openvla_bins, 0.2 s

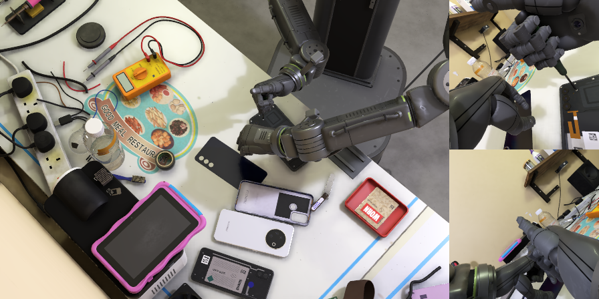R 87 -67 1386, -10 90 -43, -98 -15 -8, 0, tips 59 78 67, 19 35 49, 5 34 43, -10 33 39, -23 30 41. L 58 -10 1460, -17 32 93, 93 37 4, 6, tips 13 -26 104, 13 -53 105, 6 -37 63, -8 -34 55, -18 -33 50. Base. Camera 1380, -3 -39 -92

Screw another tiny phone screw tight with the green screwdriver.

122 128 128 129 139 154 0 128 128 128 128 128 128 128 128 128 128 128 128 128 128 128 128 128 128 128 128 128 18 128 128 128 128 128 128 128 128 128 128 128 128 128 128 128 128 128 128
